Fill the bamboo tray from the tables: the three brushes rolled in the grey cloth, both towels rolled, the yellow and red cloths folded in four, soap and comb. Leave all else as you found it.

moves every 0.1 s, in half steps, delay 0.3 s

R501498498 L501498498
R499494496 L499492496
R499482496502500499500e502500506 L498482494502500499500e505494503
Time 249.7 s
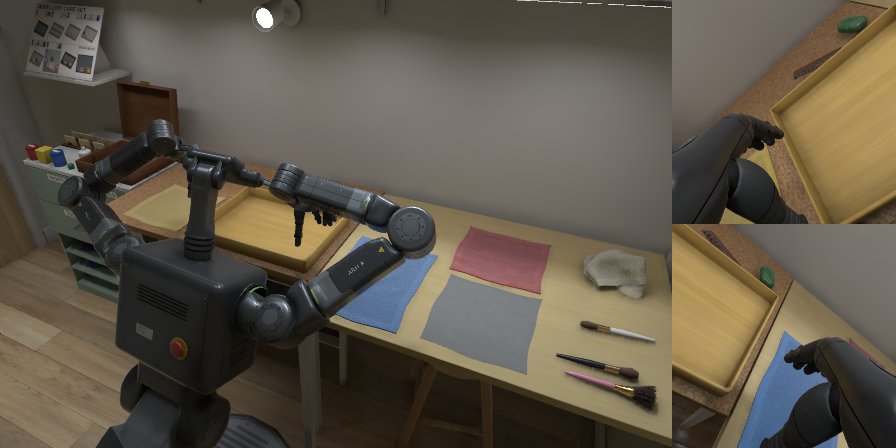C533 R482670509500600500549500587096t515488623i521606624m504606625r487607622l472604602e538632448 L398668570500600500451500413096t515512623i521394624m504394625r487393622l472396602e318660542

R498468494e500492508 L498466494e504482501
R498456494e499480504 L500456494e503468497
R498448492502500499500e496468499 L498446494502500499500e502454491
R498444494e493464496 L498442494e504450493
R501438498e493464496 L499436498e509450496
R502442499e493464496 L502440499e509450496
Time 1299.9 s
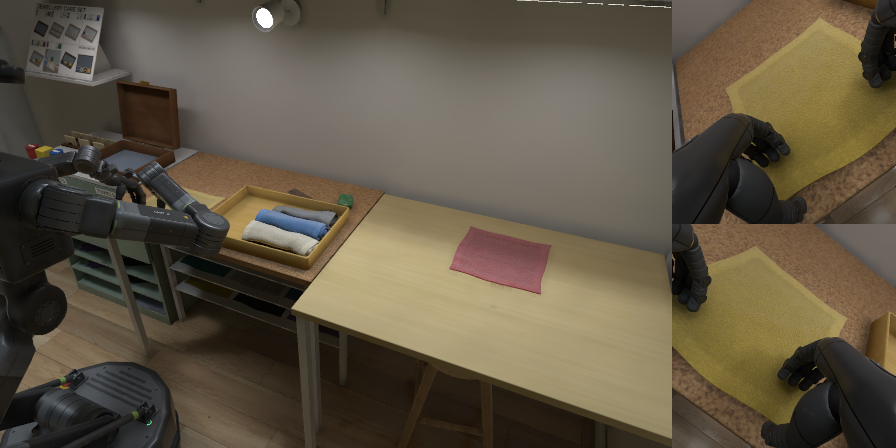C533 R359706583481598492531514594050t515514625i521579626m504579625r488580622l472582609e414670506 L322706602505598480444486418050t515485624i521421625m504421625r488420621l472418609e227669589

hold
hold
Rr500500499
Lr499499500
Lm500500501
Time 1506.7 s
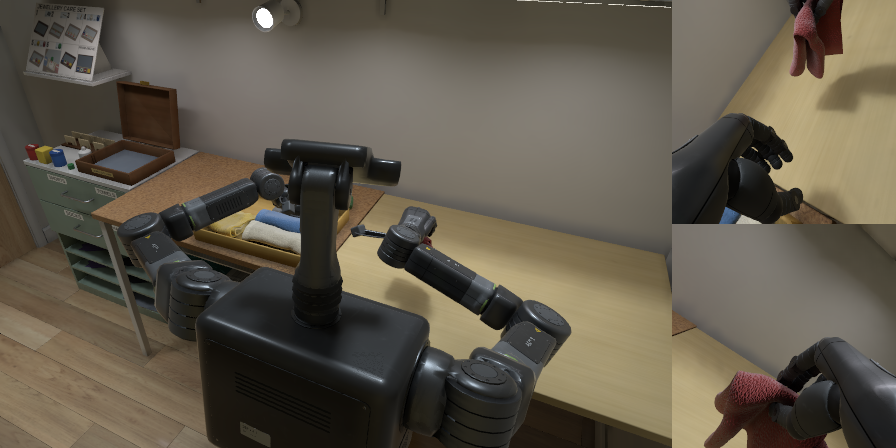C533 R547663494521581555535441573008t515535624i521559626m504558626r487553622l473553609e591660404 L488678509510599498408509462030t515475625i521431626m504431626r488430622l473428610e396643460

hold
hold
hold
hold
hold
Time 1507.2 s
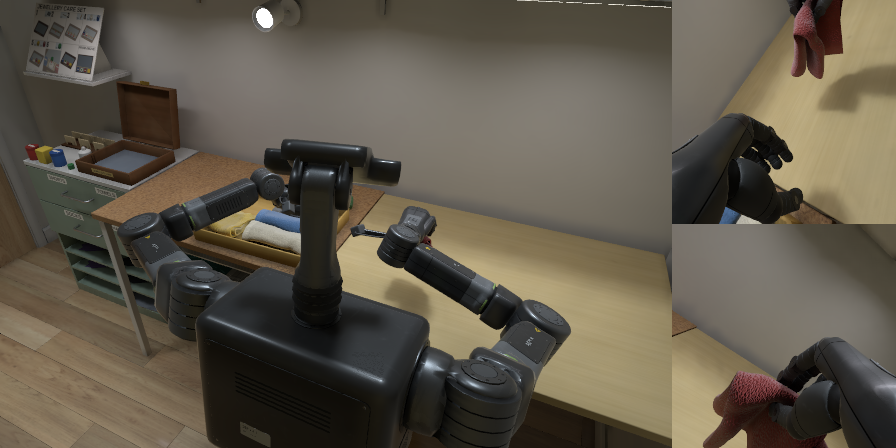C533 R547663494521581555535441573008t515535624i521559626m504558626r487553622l473553609e591660405 L488678509510599498408509462030t515475625i521431626m504431626r488430622l473428610e396643460

hold
B501504500
B502511500
B503520501
B503529502
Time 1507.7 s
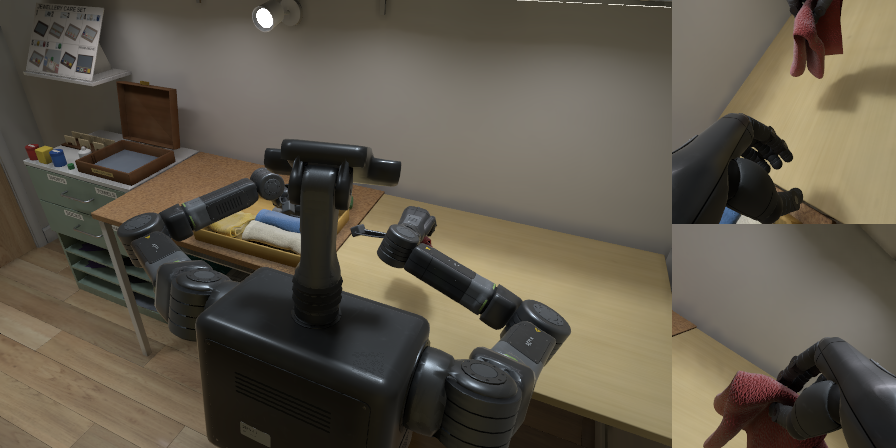C533 R547663494521581555535441573008t515535624i521559626m504558626r487553622l473553609e591660405 L488678509510599498408509462030t515475625i521431626m504431626r488430622l473428610e396643460

B504537502
B506544502
B507549502
B507555502
B507558502
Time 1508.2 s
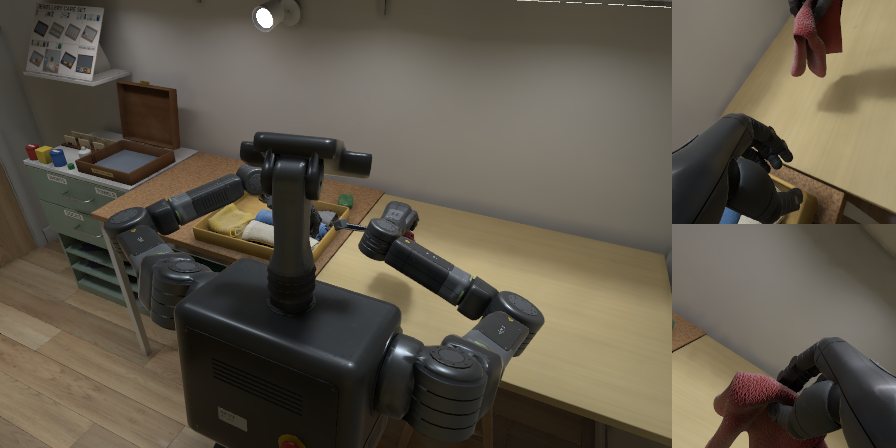C533 R533663503521581555535441573008t515535624i521559626m504558626r487553622l473553609e577660414 L474678518510599499408509461030t515475625i521431626m504431626r488430622l473428610e382643469

B508562503
B509564503
B509566503
B509565503
B508564503
